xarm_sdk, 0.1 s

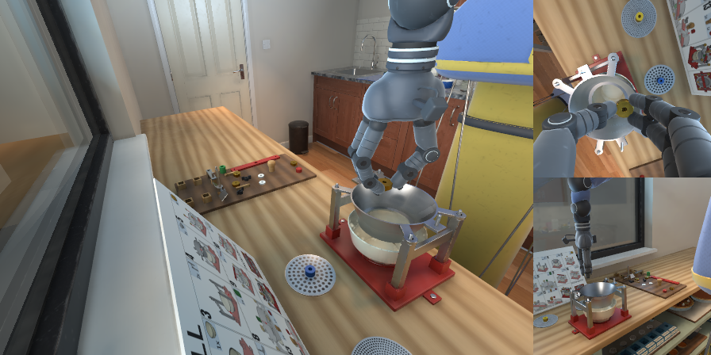R 659 44 224, -1 -1 -100, 83 -56 0, 16, tips 0 -19 176, 15 19 178, -15 19 177. Base. Camera 1030 261 455, -44 -75 -49, -84 54 -6
arm.set_servo_cartesian([659.0, 43.8, 223.5, -179.9, 0.4, 55.8])
arm.set_gripper_position(87)
arm.move_thumb(0.0, -19.1, 175.7)
arm.move_index(15.2, 19.0, 177.7)
arm.move_middle(-15.2, 19.0, 177.5)
base.move(0.0, 0.0, 0.0)

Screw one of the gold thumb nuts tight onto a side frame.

arm.set_servo_cartesian([664.5, 86.5, 210.6, -180.0, 0.0, 59.5])
arm.set_gripper_position(6)
arm.move_thumb(0.0, -10.2, 172.6)
arm.move_index(15.2, 12.1, 175.1)
arm.move_middle(-15.2, 11.5, 175.2)
